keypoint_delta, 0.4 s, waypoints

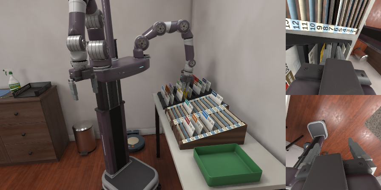R -279 277 749, 0 100 0, -64 0 -77, 94. L 311 497 1318, -18 98 -3, -98 -18 -6, 20. Base. Camera 671, -2 37 93, 100 5 0

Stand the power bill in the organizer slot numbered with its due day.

R500500501 L495514622500500502500500502 B500500500
